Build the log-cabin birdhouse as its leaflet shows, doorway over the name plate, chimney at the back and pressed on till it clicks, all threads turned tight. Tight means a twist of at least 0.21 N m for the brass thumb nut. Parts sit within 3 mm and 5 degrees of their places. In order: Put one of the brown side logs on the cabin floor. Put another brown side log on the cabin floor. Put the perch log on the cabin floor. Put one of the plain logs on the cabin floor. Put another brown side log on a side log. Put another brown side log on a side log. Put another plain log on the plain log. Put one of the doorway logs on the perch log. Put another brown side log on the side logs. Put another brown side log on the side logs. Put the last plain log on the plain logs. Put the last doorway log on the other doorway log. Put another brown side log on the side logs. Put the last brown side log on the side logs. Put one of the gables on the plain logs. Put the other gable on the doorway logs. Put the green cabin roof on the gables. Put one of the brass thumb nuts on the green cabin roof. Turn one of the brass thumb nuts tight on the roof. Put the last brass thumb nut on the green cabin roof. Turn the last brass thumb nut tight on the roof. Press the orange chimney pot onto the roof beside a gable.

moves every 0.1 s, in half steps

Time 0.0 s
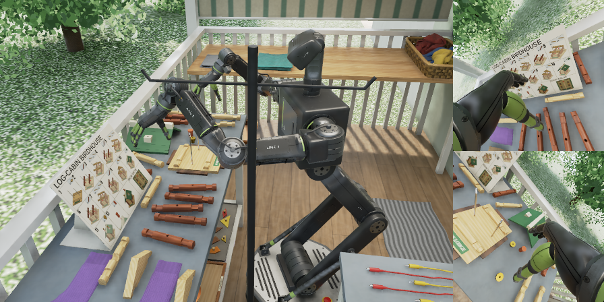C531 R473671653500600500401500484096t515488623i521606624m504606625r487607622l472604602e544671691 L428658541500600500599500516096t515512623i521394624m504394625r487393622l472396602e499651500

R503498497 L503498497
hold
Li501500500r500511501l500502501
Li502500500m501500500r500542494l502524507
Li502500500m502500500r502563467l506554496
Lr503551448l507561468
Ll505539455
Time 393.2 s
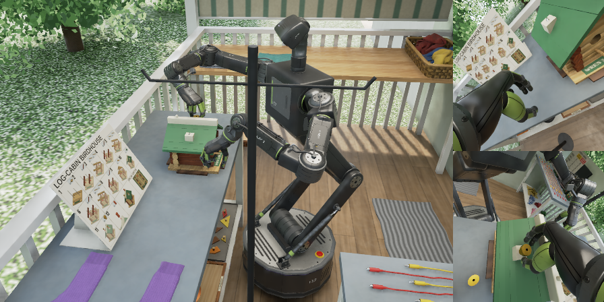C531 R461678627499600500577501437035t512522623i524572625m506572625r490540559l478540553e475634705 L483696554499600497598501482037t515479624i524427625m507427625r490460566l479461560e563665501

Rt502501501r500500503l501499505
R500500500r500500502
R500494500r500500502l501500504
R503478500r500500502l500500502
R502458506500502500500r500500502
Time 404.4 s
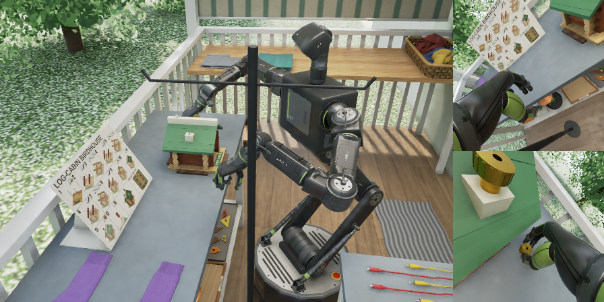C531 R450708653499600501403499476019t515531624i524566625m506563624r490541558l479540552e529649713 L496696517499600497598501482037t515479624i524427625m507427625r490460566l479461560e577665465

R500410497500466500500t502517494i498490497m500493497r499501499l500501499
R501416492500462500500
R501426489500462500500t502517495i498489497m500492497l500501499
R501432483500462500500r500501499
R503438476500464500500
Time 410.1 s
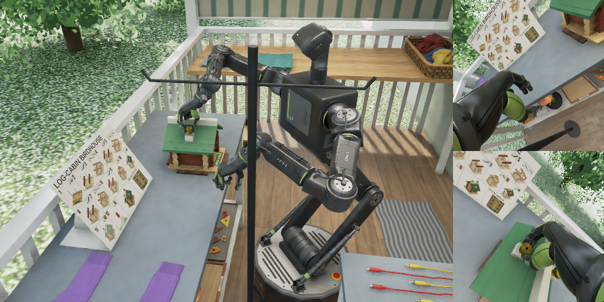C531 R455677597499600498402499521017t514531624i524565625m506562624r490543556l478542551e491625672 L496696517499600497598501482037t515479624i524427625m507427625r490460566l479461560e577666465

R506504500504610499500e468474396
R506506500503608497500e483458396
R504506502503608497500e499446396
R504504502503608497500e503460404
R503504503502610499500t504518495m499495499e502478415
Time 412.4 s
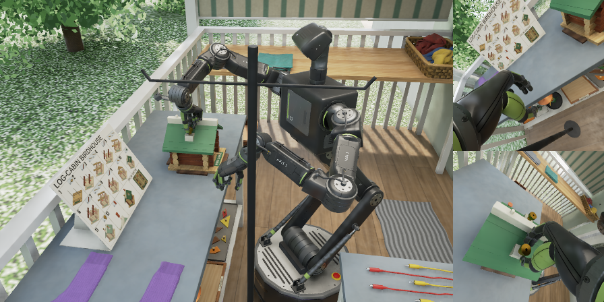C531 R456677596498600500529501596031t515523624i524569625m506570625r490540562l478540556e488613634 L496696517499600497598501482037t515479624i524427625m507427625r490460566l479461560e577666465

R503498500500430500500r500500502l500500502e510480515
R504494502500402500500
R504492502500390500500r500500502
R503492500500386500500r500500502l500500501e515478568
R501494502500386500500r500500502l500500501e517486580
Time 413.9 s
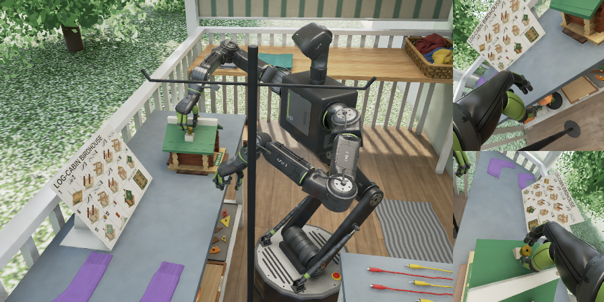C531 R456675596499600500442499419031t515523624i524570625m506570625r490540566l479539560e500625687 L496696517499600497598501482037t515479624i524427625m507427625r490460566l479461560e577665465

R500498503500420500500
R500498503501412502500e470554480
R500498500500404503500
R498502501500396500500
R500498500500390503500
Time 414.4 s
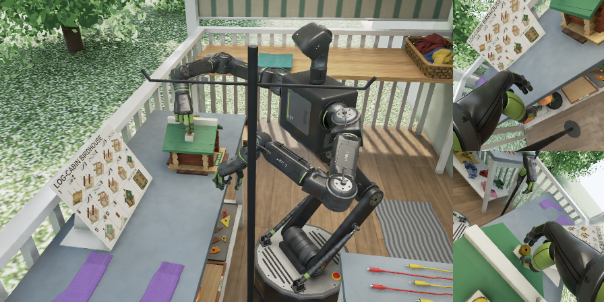C531 R455675597500600500525500403031t515523624i524570625m506570625r490540566l479539560e491637679 L496696517499600497598501482037t515479624i524427625m507427625r490460566l479461560e577665465

R502500499500386503500
R503502500501384502500e458492391
R503504500501386502500
R503502500501388502500e477492394
R503504500503404503500e487468409
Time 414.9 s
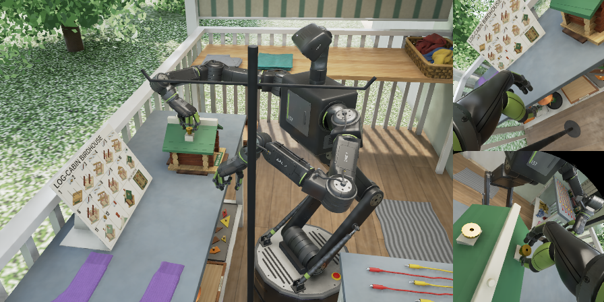C531 R455676596500600498597500476031t515523624i524570625m506570625r490540566l479539560e481637652 L496696517499600497598501482037t515479624i524427625m507427625r490460566l479461560e577666465

R502504499503422503500e504438426
R500500503503442503500e509438443
R501496504501470502500
hold
hold
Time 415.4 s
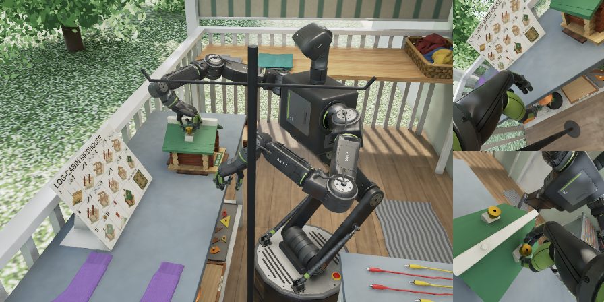C531 R455677596500600499598501520031t515523624i524570625m506570625r490540566l479539560e482627641 L496696517498600497598501482037t515479624i524427625m507427625r490460566l479461560e577665465

R500500503
Rt500509500i500491500m500495500
Rt500510500i500490500
Rt500505500i500495500m500495500
Rt500499500m500494500
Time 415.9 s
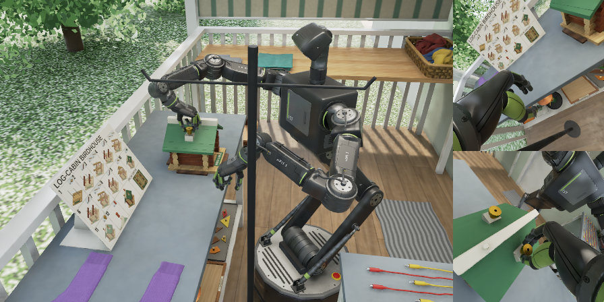C531 R455677596499600500598501519021t515528625i524564626m506565626r490540566l479539560e482627641 L496696517499600497598501482037t515479624i524427625m507427625r490460566l479461560e577665465

Rt501506498i499496499m500497499
Rt501515496i499492498m500495497r500500497l500500498
Rt501516496m500495497l501500497
Ri499492498m499494498r500500497
Rm499493498r500500497l501501497
Rr500500497
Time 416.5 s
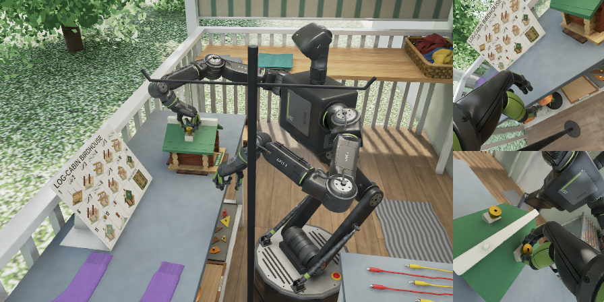C531 R455677596499600500598501519019t515530624i524562626m506565625r490540563l479539556e482627641 L496696517499600497598501482037t515479624i524427625m507427625r490460566l479461560e577665465

R503498500500516500500t501514496r500500497l500500498
R503498500501556502500r500500497l500500498e504496533
R503498500500590500500
R503498500500608500500t501515495m500493497r500501497l500501498
R502498499498614501500l500501498e521512605
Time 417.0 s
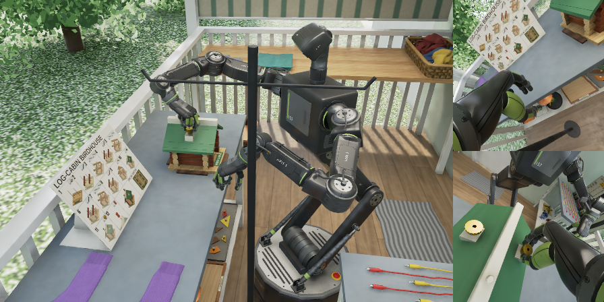C531 R455677597499600501592502461018t515530624i524562626m506565626r491540558l479540553e484627654 L496696517499600497598501482037t515479624i524427625m507427625r490460566l479461560e577666465

R502498499498616501500t502517495i498491497m500492497
R502496499498614501500t502518495r499501499l500501499
R500496497500612500500t502520493i498490496m500491496
R499496498497606500500r499501499
R500496497497598500500r500502499e541476552
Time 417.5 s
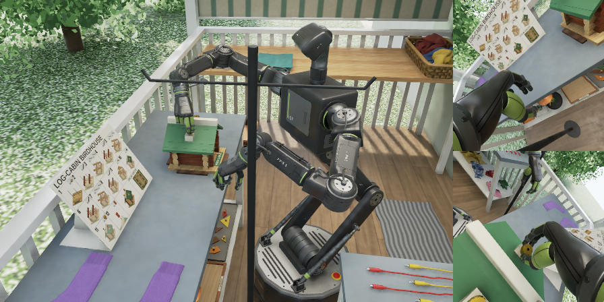C531 R455677596499600502511502401018t515530624i525562625m507565625r490542557l478541551e494627680 L496696517499600497598501482037t515479624i524427625m507427625r490460566l479461560e577666465

R500496497498588501500
R500496497500582500500
R500496497500576500500
R502498499500572500500e512466493
R502498499500572500500e499488490
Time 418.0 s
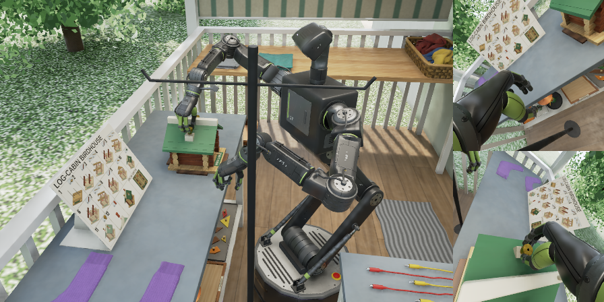C531 R455677596499600502439500421018t515530624i524562625m507565625r490543556l478541551e501617684 L496696517499600497598501482037t515479624i524427625m507427625r490460566l479461560e577666465

R500498500502576499500e484508484
R500498500502582499500e474504469
R500500500502592499500
R500500503503604500500
R500500503503612500500e473454400
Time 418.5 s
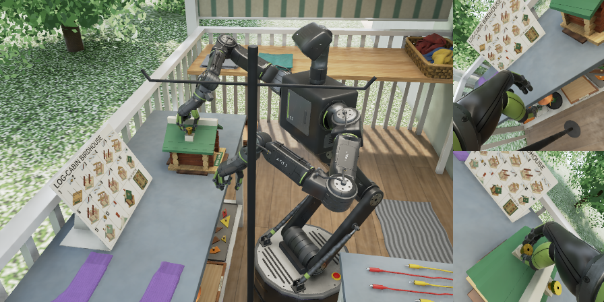C531 R455677596500600501400500492018t515530624i525562625m507565625r490543556l478541551e495614672 L496696517499600497598501482037t515479624i524427625m507427625r490460566l479461560e577665465

R498500504503616500500
R500500506503616500500e480476392
R501500507502616499500
R501500507502616499500e487498407
R501500507502616499500
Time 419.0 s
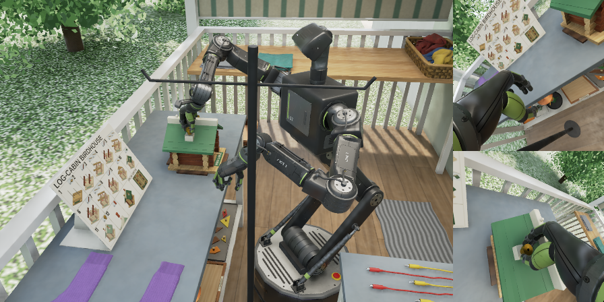C531 R455677596500600500446500584018t515530624i524561625m507564625r490543556l478541551e490608645 L496696517499600497598501482037t515479624i524427625m507427625r490460566l479461560e577666465

R501498507501616502500e489516431
R502498506500610500500
R502498506500590500500
R502498506500548500500t504521494
hold
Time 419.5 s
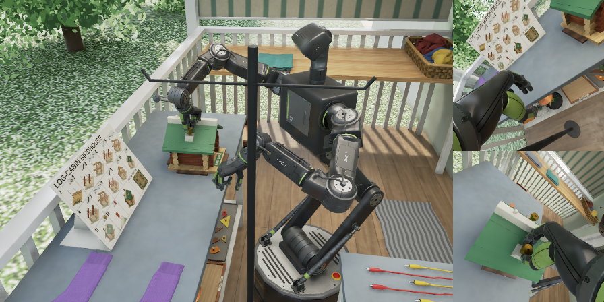C531 R455677596499600501528499596018t514530624i524561625m507565625r490543556l478541551e487613633 L496696517499600497598501482037t515479624i524427625m507427625r490460566l479461560e577665465

R504498505499502498500
hold
hold
Rt502513496i499495498m499495498
Rt500502500i500499500m500499500
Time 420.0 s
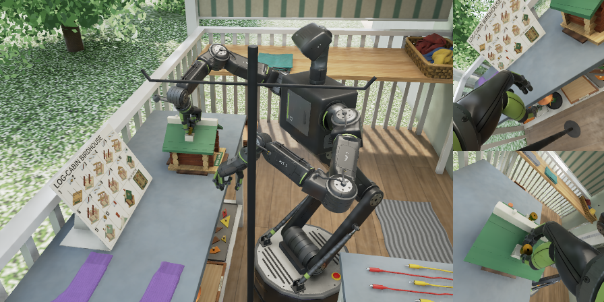C531 R455677596500600501529499596019t515529624i525562625m506564625r490543556l478541551e487614633 L496696517499600497598501482037t515479624i524427625m507427625r490460566l479461560e577665465

Rt500498500i500502500m500502500
Rt500497500i500504500m501504500
Rt500495500i500507500m500506500r500499501l500499501
Rt500496499i500506500m500503500r500500503l500499504
Ri499504500r500499504l500499503
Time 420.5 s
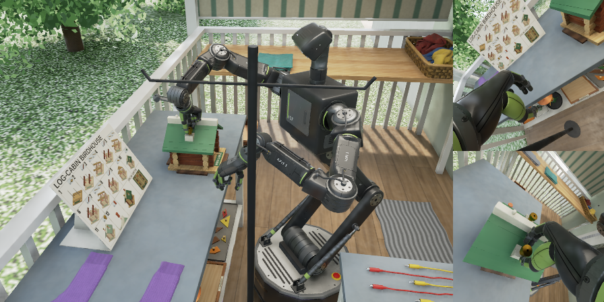C531 R455677596500600500529500596031t515523624i525569625m507569625r490543558l478540553e487614633 L496696517499600497598501482037t515479624i524427625m507427625r490460566l479461560e577665465

Rt500500499r500497505l501499506
R501498502500484500500t500501500m499501500r500498506
R503494500498444501500l501499504e509480514
R503492500498410501500r500501503l500500502
R504490502498392501500m500501501r500500502l500500501e516470547
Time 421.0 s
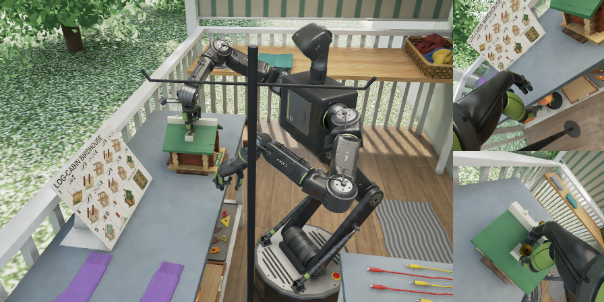C531 R455676596499600501480499598031t515524624i524569625m506570625r490541565l479539559e489610637 L496696517499600497598501482037t515479624i524427625m507427625r490460566l479461560e577665465

R503492503498386501500e517474564
R501492502500386500500e517484577
R503494500499386498500e516498591
R503496500499388498500
R503496500497386500500e520528608
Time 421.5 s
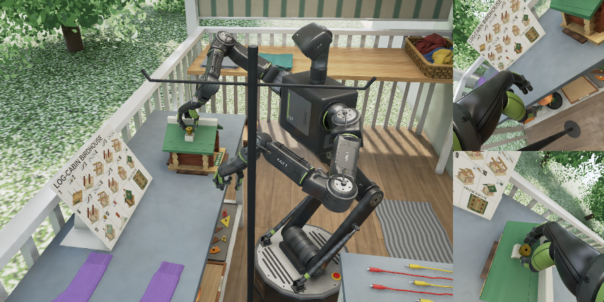C531 R455675596500600501404500528031t515524624i524569625m506570626r490540566l479539559e494608659 L496696517498600497598501482037t515479624i524427625m507427625r490460566l479461560e577665465

R503496500497384500500
R504496502498390501500e524550600
R501498502496402501500
R500498500497410500500
R498498501497416500500e511536538
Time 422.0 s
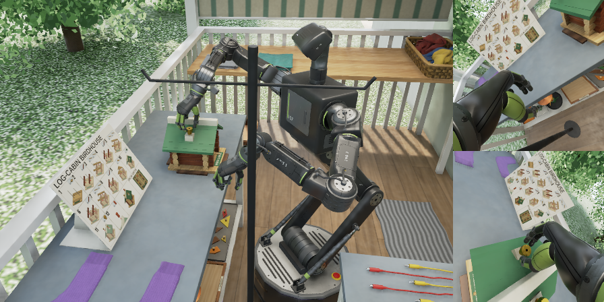C531 R455675596499600502422500437031t515524624i524569625m506570626r490540566l479539559e499620683 L496696517499600497598501482037t515479624i524427625m507427625r490460566l479461560e577666465

R498496501497420500500e502542527
R500496503498422501500e490558516
R500498503498422501500
R498498501500416500500e473552483
R500498500500408500500
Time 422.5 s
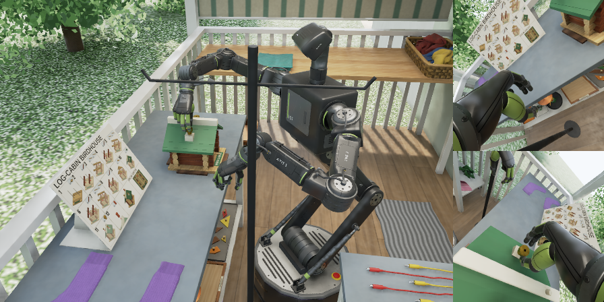C531 R455675596499600501490501401031t515524624i524569625m506570626r490540566l479539559e496633685 L496696517499600497598501482037t515479624i524427625m507427625r490460566l479461560e577666465

R501502502500398500500
R502498499500388500500
R502500499500386500500
R502502499500384500500e458500394
R503504500501386502500
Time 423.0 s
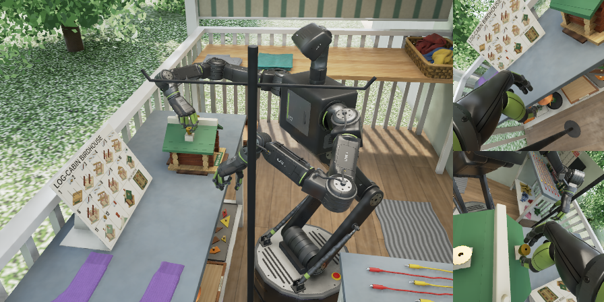C531 R455676596499600500582500443031t515524624i524569625m506570626r490540566l479539559e484637664 L496696517499600497598501482037t515479624i524427625m507427625r490460566l479461560e577666465

R503504500501388502500e475492393
R503504500501400502500e487472407
R503502500503418503500e500442422
R503502503503434503500e508434435
R501498504501462502500
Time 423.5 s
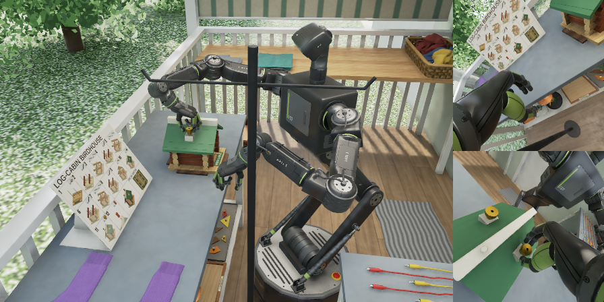C531 R455677596499600500598501517031t515524624i524569625m506570626r490540566l479539559e482628642 L496696517499600497598501482037t515479624i524427625m507427625r490460566l479461560e577666465

hold
hold
hold
hold
hold
R503498500t500510500i500490500m500494499
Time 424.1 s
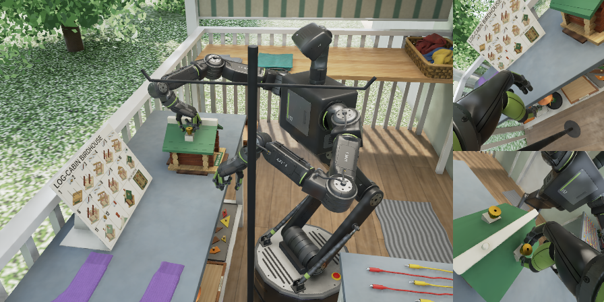C531 R455677596499600500598501519031t515524624i524569625m506570626r490540566l479539559e482627641 L496696517499600497598501482037t515479624i524427625m507427625r490460566l479461560e577666465

hold
Rt500504500i500496500m500495500
Rm501500500
Rt501508498i499495499m500497499r500500499l500500499
Rt501516495i498491497m500494497r500500497l500500497
Rt501514496l501500497
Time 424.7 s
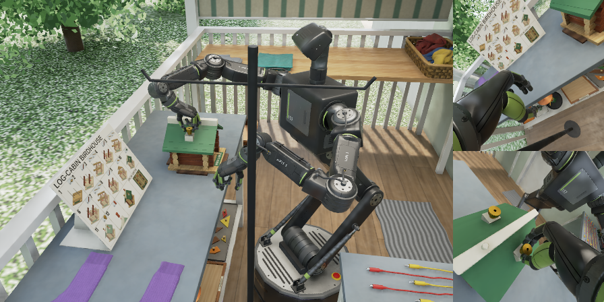C531 R455677596499600501598501519019t515530624i524565625m506565625r490540564l478539558e482627640 L496696517499600497598501482037t515479624i524427625m507427625r490460566l479461560e577666465

Rm500493497r500500497
Ri499491498m500494498r500500497l501501498
Rl500500498
R503498500500524500500t502513496r500500497l500500498e502496509
R503498500500564500500r500500497l500500498
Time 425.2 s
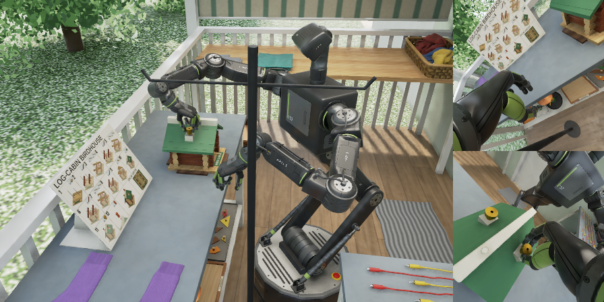C531 R455677596499600501600501505019t515530624i525564626m506565625r490540560l479540554e482626641 L496696517499600497598501482037t515479624i524427625m507427625r490460566l479461560e577666465

R503498503500596500500
R503498503500610500500r500501498l500501498
R504498502500614500500t502514496m500494498l500501498e522514610
R504498502500616500500t502516495i498490497m500493498r500501498
R503498500500614500500t503519494i498489497m500492497r499501499l500501499
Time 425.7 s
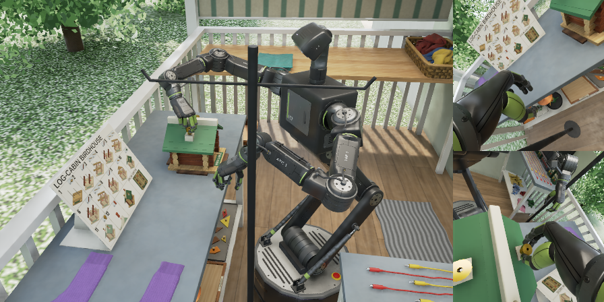C531 R455677597500600502554502416019t515530624i525564626m506565625r490541557l478541552e487628667 L496696517499600497598501482037t515479624i524427625m507427625r490460566l479461560e577665465

R504498499498610501500r499501499e548486585
R504496499498604501500r499501499
R506496498497594500500r500502499
R505498496499586498500e534464529
R505498496500578500500
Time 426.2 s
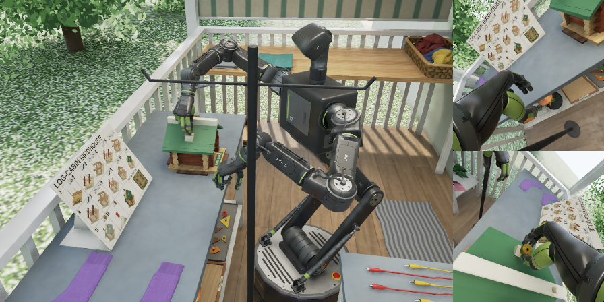C531 R455677597500600500467500406018t514530624i525563626m506564625r490543556l478542551e499622684 L496696517499600497598501482037t515479624i524427625m507427625r490460566l479461560e577666465

R507498496501572502500
R507498496502568499500t505520493e511466491
R506498495502568499500e497486487
R506500495504572499500e482506481
R506500498504580499500e471514472
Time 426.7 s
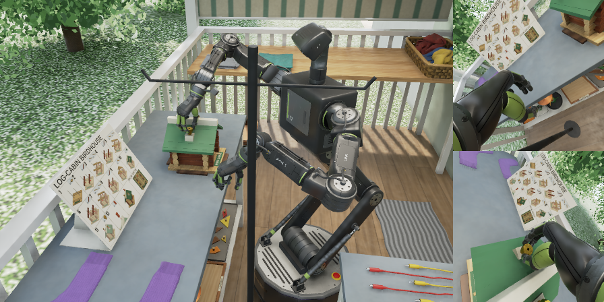C531 R455677596500600500411500455018t514531624i525563626m506566625r490543556l478542551e499617681 L496696517499600497598501482037t515479624i524427625m507427625r490460566l479461560e577666465

R505500496504592499500e462510451
R503500497504604499500t506518494i497489496m499490496
R503500497504612499500
R503500497506616500500
R502500499506616500500
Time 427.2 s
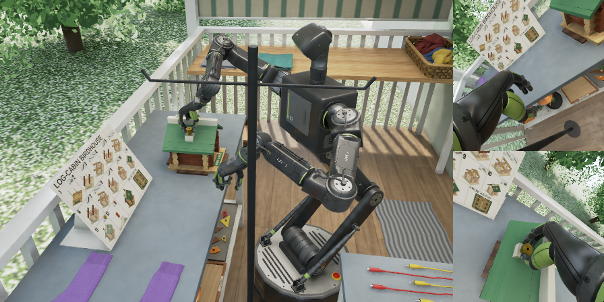C531 R455677596499600499410500544018t516531624i524564626m505565624r490543556l478542551e492613662 L496696517499600497598501482037t515479624i524427625m507427625r490460566l479461560e577666465

R502500499504616499500e480484386
R500500500504616499500m501492498
R500500500504618499500e485510411
R500500500503614497500e491510421
R500500500502610499500e496510433
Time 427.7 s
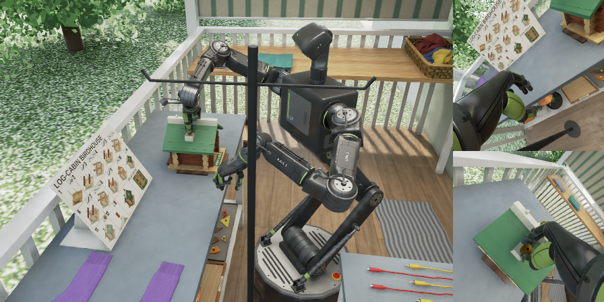C531 R455677596499600500497500600018t516531624i524564625m506565625r490543556l478542551e488612638 L496696517498600497598501482037t515479624i524427625m507427625r490460566l479461560e577665465

R501500502502592499500
R501500502502550499500
hold
hold
Rt502516495i498490497m500493497
Rt500507498i499496499m500497499
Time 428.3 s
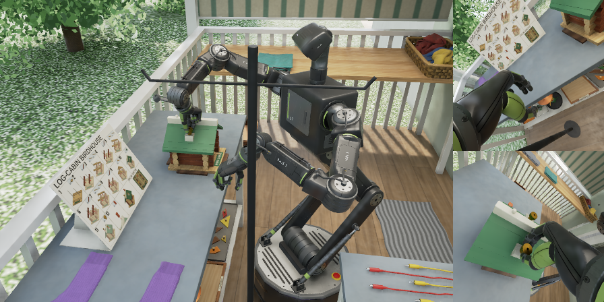C531 R455677596499600501529500596019t516530624i524564626m506565625r490543556l478542551e487614633 L496696517498600497598501482037t515479624i524427625m507427625r490460566l479461560e577666465

Rt500499500i500501500m500501500
Rt500497500i500503500m500503500
Rt500496500i500504500m500505500
hold
Ri500502500
Rt500498500i500502500m501500500r500499502l500500502
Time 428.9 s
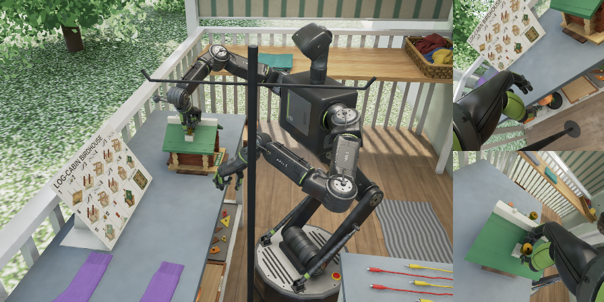C531 R455678595499600501529500596028t516526624i524569626m506570625r490543556l478542551e487614632 L496696517499600497598501482037t515479624i524427625m507427625r490460566l479461560e577666465

R501496502500498500500t499498500r500498506l500499503
R501494502500464500500r500498504
R504492502498422501500i499500500r500497504l501498505e512472524
R505490503497398500500r500498504l501499503e516466541
R505490503499388498500l500500503e515472558
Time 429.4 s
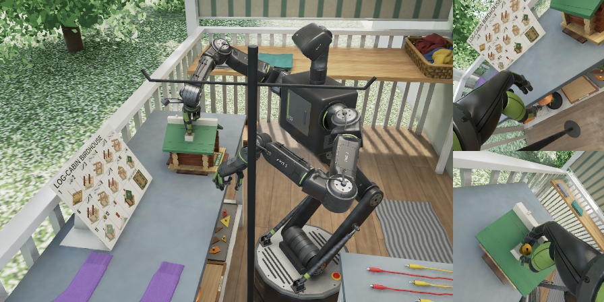C531 R455676595500600500469500595030t515524624i523570626m507569625r490539563l479540557e489609638 L496696517499600497598501482037t515479624i524427625m507427625r490460566l479461560e577666465

R503492503500386500500l500500502e515482571
R501494502498386501500r500501502e515492584
R503496500497386500500
R503496500497386500500l501500501e518520605
R504496502498386501500
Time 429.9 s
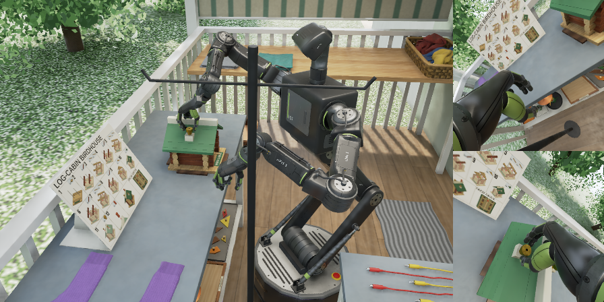C531 R455675595500600501401500517030t515524624i523570626m507570625r490540566l479540559e494609663 L496696517499600497598501482037t515479624i524427625m507427625r490460566l479461560e577665465

R504498502498386501500l500499501
R501498502497396500500e525548589
R501496502497406500500
R500496500497414500500
R498498501497420500500
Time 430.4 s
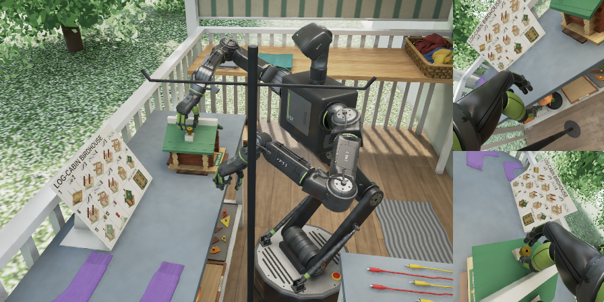C531 R455675596499600501428501431030t515524624i523570626m507570625r490540566l478539560e499621684 L496696517499600497598501482037t515479624i524427625m507427625r490460566l479461560e577666465

R498498501497420500500e495548519
R500496503497422500500e486556509
R500498503498418501500
R500498503500410500500e468554475
R501498502500402500500
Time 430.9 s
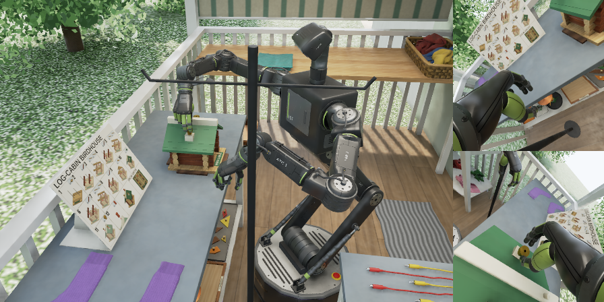C531 R455675596500600501500501400030t515524624i523570626m507570625r490540566l478539560e495634684 L496696517499600497598501482037t515479624i524427625m507427625r490460566l479461560e577666465

R501502502500392500500
R502498499498386501500
R502500499498386501500e455502400
R502504499501386502500e463488390
R503504500501386502500
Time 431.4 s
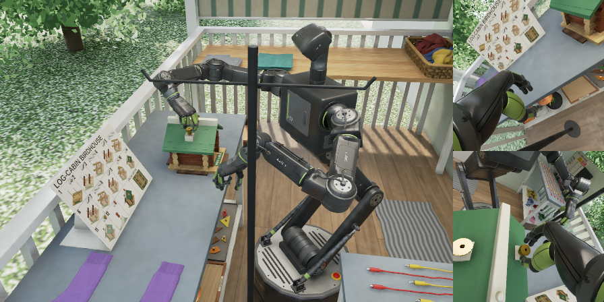C531 R455676596500600500588500452030t515524624i523570626m507570625r490540566l478539560e483638661 L496696517499600497598501482037t515479624i524427625m507427625r490460566l479461560e577666465

R504504499501392502500e480486399
R503504500503408503500e495456416
R501502502503424503500e508430428
R501500504503450503500e509444448
R501496504501480502500
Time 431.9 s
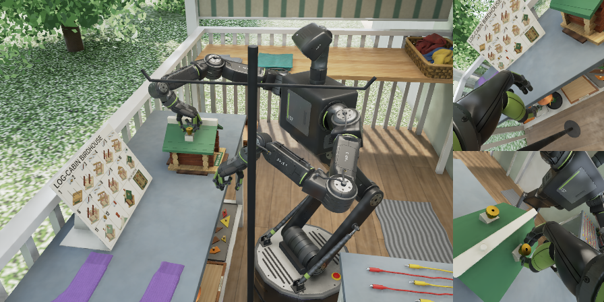C531 R455677596499600500598501519030t515524624i523570626m507570625r490540566l478539560e482627641 L496696517498600497598501482037t515479624i524427625m507427625r490460566l479461560e577665465

hold
hold
hold
R503498500
Rt500506501i500494500m500494501
